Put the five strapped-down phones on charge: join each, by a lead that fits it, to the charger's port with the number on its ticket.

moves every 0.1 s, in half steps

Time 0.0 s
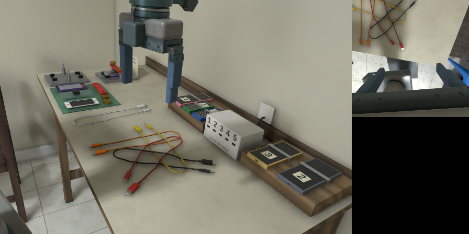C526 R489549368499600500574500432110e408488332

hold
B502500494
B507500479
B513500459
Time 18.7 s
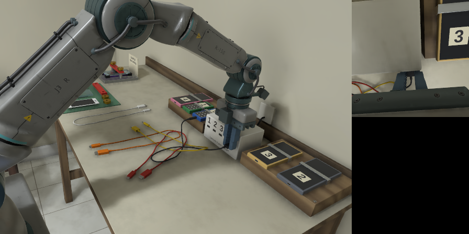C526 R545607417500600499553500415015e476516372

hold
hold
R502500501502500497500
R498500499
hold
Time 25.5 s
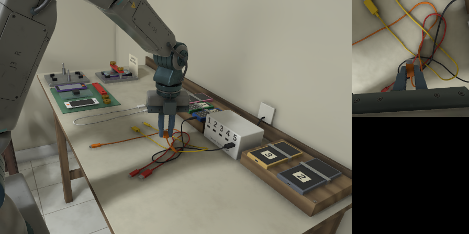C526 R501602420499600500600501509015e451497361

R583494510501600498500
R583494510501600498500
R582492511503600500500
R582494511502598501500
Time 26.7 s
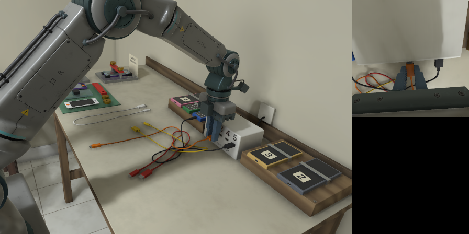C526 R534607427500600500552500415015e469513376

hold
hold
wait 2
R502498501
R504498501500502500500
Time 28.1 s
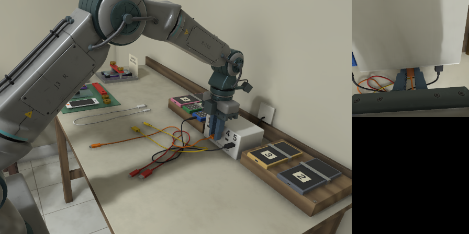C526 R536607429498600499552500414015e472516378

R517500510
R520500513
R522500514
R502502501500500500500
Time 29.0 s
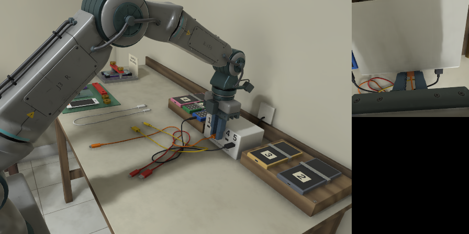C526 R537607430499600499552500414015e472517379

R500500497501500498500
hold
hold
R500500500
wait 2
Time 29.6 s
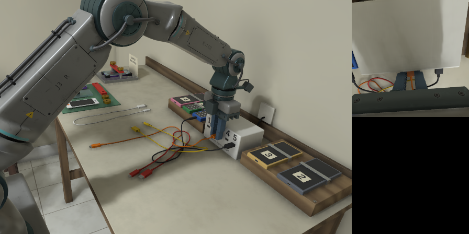C526 R537607430499600500552500414015e472517378

hold
R498500499500500500510
R498500499500500500505
hold
hold
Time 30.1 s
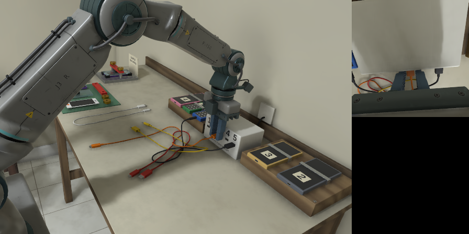C526 R537607429499600500552500414020e472516378

R500498500
R495490496
R488480493
R471468488500490500500
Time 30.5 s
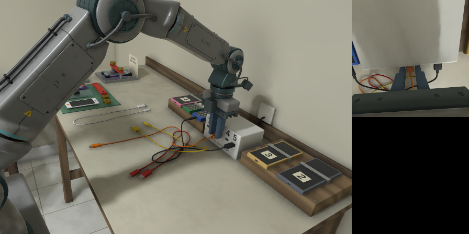C526 R535604428499600500552500415020e471515378

R455460486500476500500
R435468486500452500500
R418482489498428499500
R408496493498410499500
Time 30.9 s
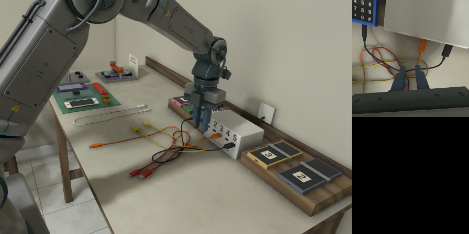C526 R521599426500600500580500441020e463506372

R402502494498400499500
R402506494497398500500
R401506495497396500500
R401504495497396500500
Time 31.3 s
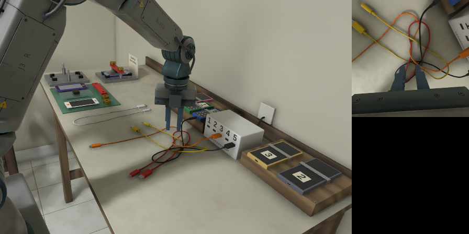C526 R501600425501600499600499509020e454499365

R401504495500396500500
R401504495500398500500
R402506494497398500500
R401506495497398500500
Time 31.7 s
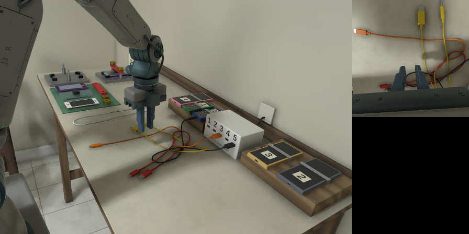C526 R484601424501600500575499566020e445494359

R401506495499396502500
R401504495499396502500
R401504495499398502503
R402506497500400500500
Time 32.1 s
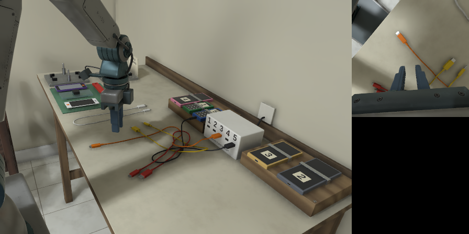C526 R464601423501600500513500599021e437491356

R411506495500406500500
R428504496498424499500
R451502498497448500500
R474500498499472502500
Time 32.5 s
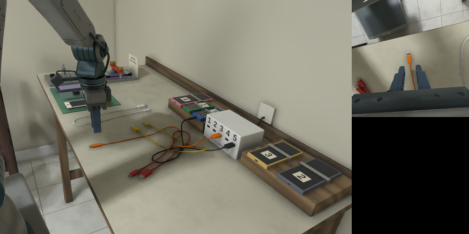C526 R448602423501600500457501590023e432490354

hold
R500500500
hold
hold
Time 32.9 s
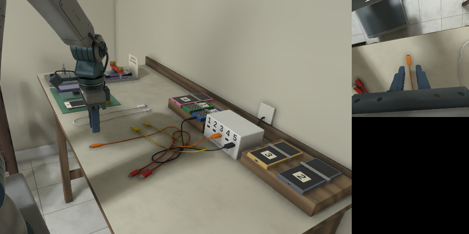C526 R447602423501600500455500590023e432490354

R501510498
R501522498
R504540498
R504552498500500500496
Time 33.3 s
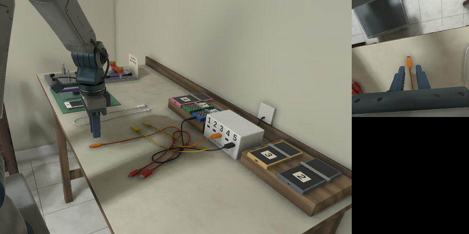C526 R448608422500600500456500590022e434491356

R504554498
R504546498
R501532498
R501518498
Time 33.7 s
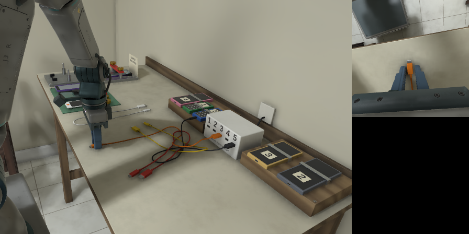C526 R448616422500600500456500590019e441493361

hold
R500504500500500500481
hold
hold
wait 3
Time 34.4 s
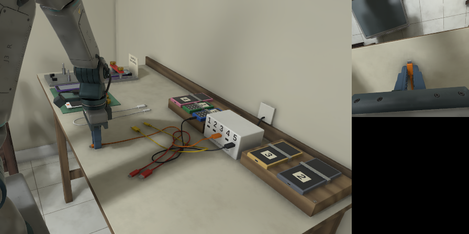C526 R448616422500600500456500590011e441494361

R500492500
R501480498
R507460498500506500500
R518448493500516500500
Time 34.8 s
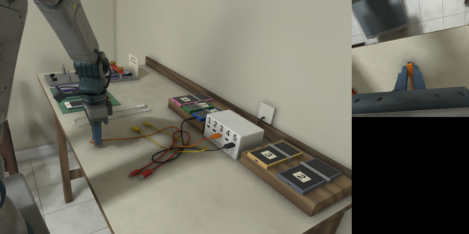C526 R449611422500600500458500591011e439492359

R544452485500540500500
R570466477500562500500
R596480472500582503500
R608488466502594501500
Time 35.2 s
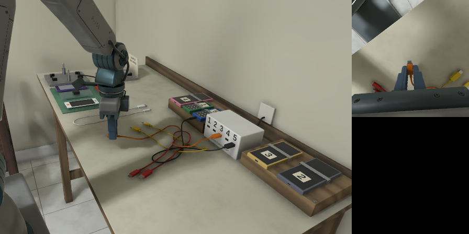C526 R461605418500600500494500600011e436491354

R615494464500600500500
R614494466500602500500
R614494466500602500500
R613492463500602500500
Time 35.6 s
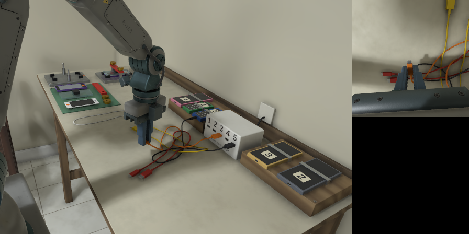C526 R487604410499600500568500573011e442492353

R615492464501600498500
R614494466501600498500
R614494466500602500500
R614492466500602500500
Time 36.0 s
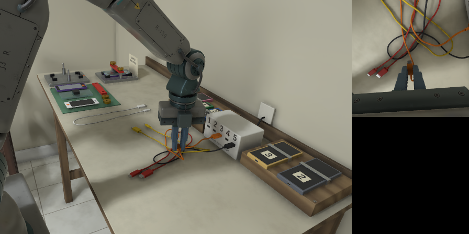C526 R508603404500600500598500520011e451496355

R614492466500602500500
R612492464501600498500
R612494464501600498500
R611494466501598498500
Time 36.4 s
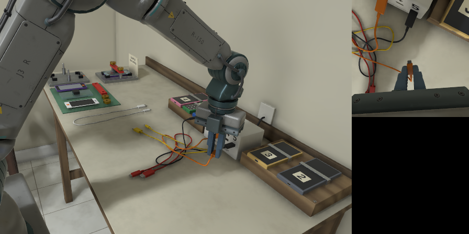C526 R533601396500600501582500443011e462501358

R602502474500586500500
R589508485500566500500
R568520499500540500500
R549526512501520498500
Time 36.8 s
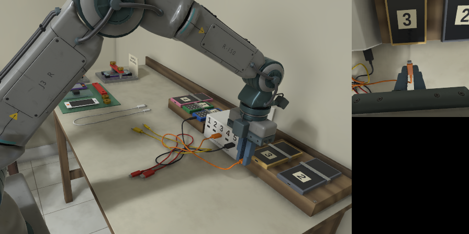C526 R550604393500600500553500415011e473510362

R529526514
R519518512
R509508504
hold
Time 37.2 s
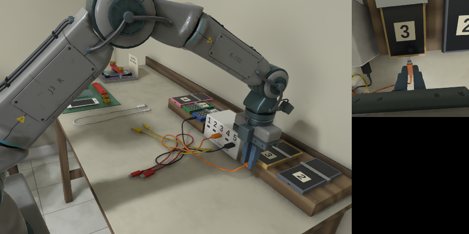C526 R554607395500600500552500414011e477514364

hold
hold
R500500503
R504500505
R505500506
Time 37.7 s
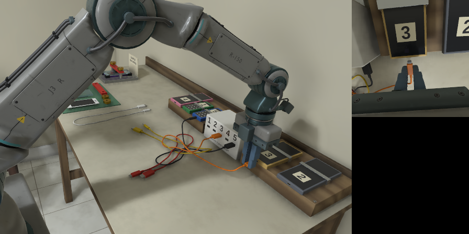C526 R554607396500600501552500414011e478514364

R505500506
R506500505
R508500506
R511500506
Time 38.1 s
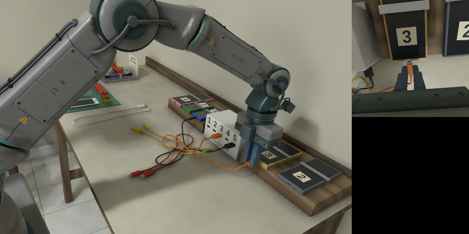C526 R555607397500600500552500414011e479515365

R510500507
R512500507
R516500509
R519500512
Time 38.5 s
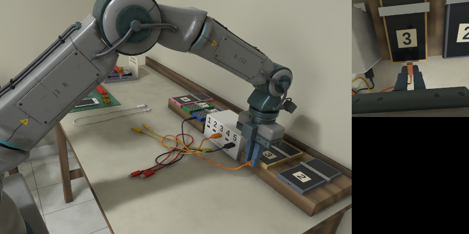C526 R556607397499600500552500414011e480517366

R522500514
R524500515
R502502501500500500500
R503502502501500496500
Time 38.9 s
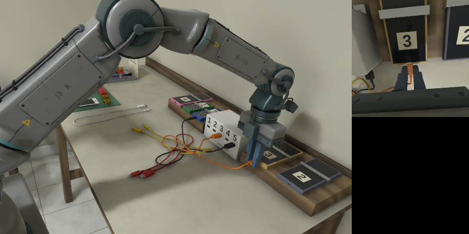C526 R557607398498600499552500415011e481518366

hold
hold
hold
hold
R500500500502502497500
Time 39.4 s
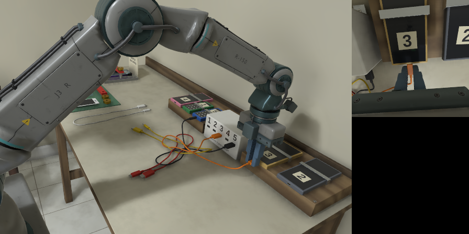C526 R557607398499600499552499415011e480518366

R497500500
R496500499
hold
hold
R500500500500500500500
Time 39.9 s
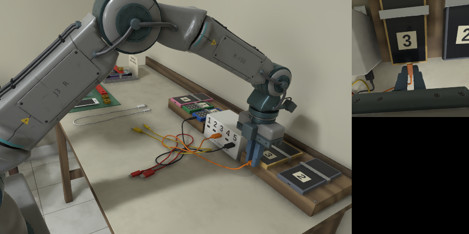C526 R557607398501600500551499414011e479516366

hold
hold
hold
R498500499500500500510
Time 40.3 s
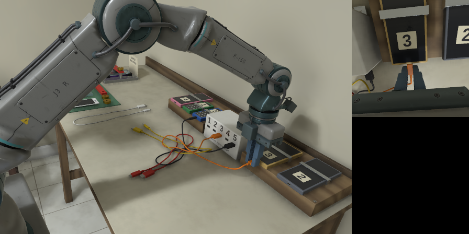C526 R557607398501600500551499414012e480517366

R498500499500500500505
R498498499
R495490496
R486480492
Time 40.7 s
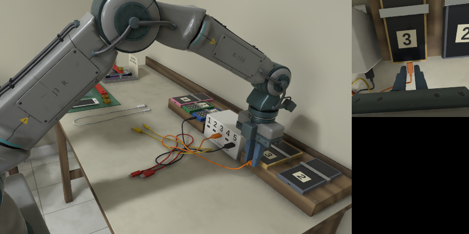C526 R556606397501600500552499414016e479516365

R471466488500488500500
R456458485500472500500
R441468488500446500500
R430484490499422502500
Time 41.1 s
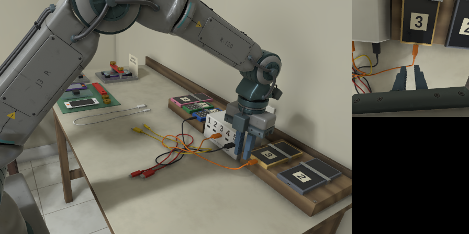C526 R546599395501600500572500431016e472508361

R422498494497404500500
R421502495498398499500
R418504496498394499500
R418506496497394500503
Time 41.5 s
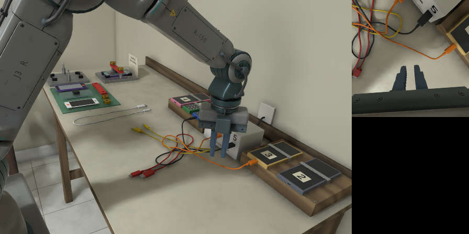C526 R530599394501600500600499496016e462501355

R418506496497394500500
R418506496499394502500
R418504496499394502500
R420504497497394500500
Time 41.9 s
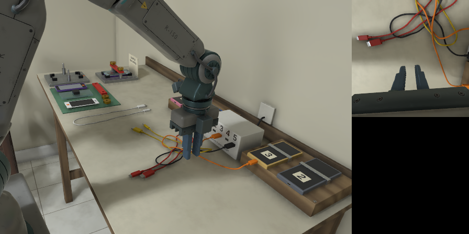C526 R513600393501600501577499564019e453495349

R418504496498392499500
R418506496500392500500
R418506496499394502500
R420506497497394500503
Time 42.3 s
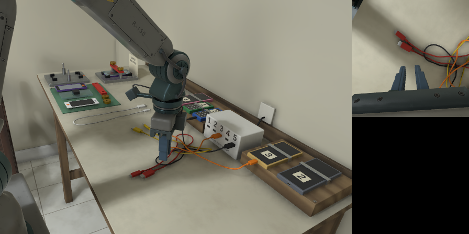C526 R497601392500600501512499599020e442491346

R420506497497396500500
R424504495498402499500
R440504497500422500500
R458502499499444502500
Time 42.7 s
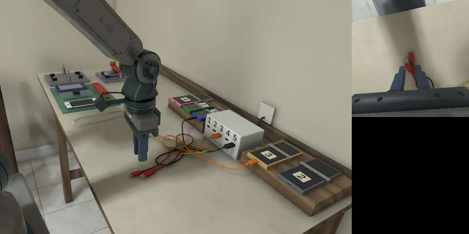C526 R483602391501600501452500588022e431489345

R480502500499470502500
R493500500
hold
R501500498500500500500
hold
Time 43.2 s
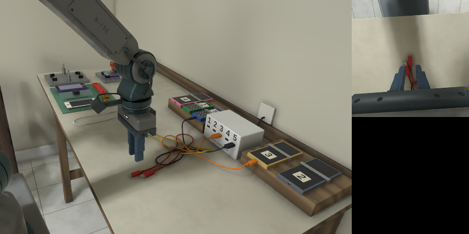C526 R481602391501600500445500583022e429489345

hold
R504508505
R508516513500500500504
R516532525
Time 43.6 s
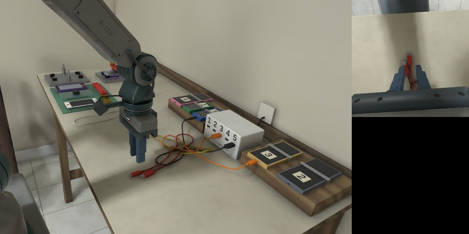C526 R482604393500600500445500583026e432489345

R520542533500498500513
R520546530
R514540521500498500505
R506528509
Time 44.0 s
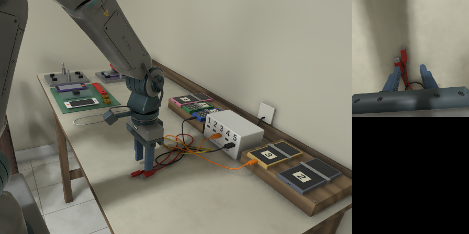C526 R486613398500600500444500583041e445492348

R502518504
R500508500
hold
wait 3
R502500497
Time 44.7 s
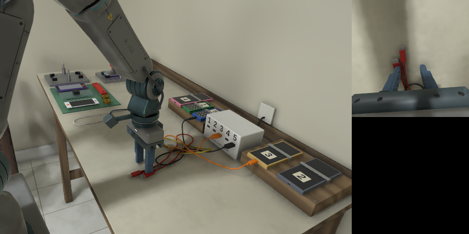C526 R486614398500600500443500583041e447493349

R505500494
R508502489
R508502486
R508502486
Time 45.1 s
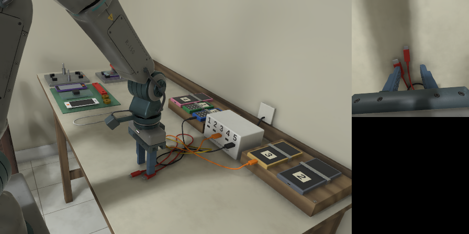C526 R487614396500600500444500583041e447493348

R510502487
R510502487
R511502486
R507502488
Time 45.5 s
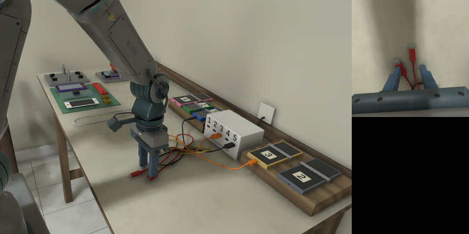C526 R489614394500600500444500583041e447493347

hold
hold
hold
R498492499
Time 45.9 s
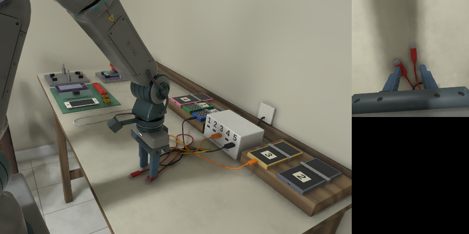C526 R489614393500600500444500583041e447493347

R494482498
R479470494
R466464492499502502481
R465468494
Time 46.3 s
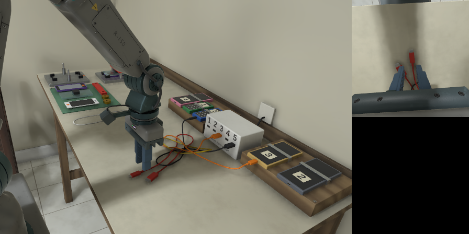C526 R484608392500600500444500583022e440491346

R472478494
R485490496
hold
R500500500
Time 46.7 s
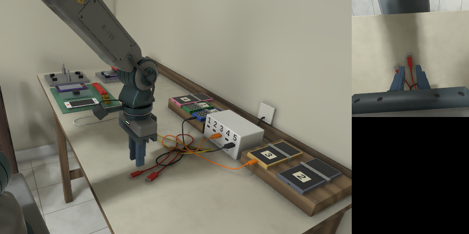C526 R482606392500600500444500583022e434489345

hold
hold
R498512499
R498526499500498500497
R497542498502496501500
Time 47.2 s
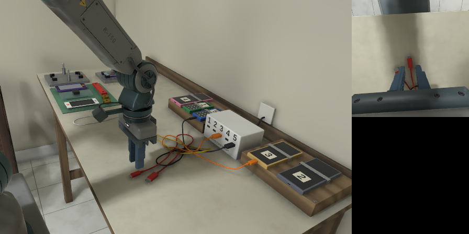C526 R481609391500600500444500583020e436490345

R498548499
R500540497500498500500
R500524500
R500510500
